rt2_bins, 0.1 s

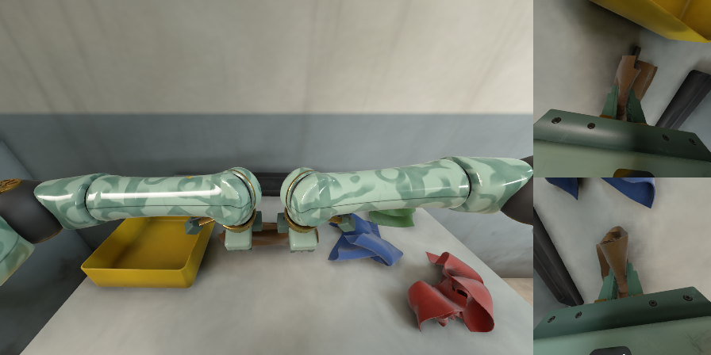R 530 -68 882, 40 0 -92, -92 -4 -39, 15. L 531 55 883, 39 0 -92, 92 4 39, 15. Base. Head 0 32. Camera 226 0 1244, 85 0 -52, 0 -100 0

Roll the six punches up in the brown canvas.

0 123 128 125 128 126 128 234 123 128 124 127 126 128 237 128 128 128 128 128
